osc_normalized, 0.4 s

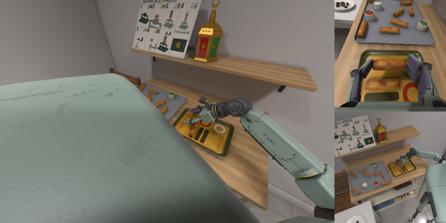R 536 368 82, -22 69 -69, 92 38 9, 84. Base. Head 58 42. Camera 200 71 512, 39 63 -67, 85 -53 0

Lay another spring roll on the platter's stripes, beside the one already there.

[0.077, -0.416, -0.112, 0.003, -0.002, 0.053, -0.38, 0.000, 0.000, 0.000, 0.000, 0.000]
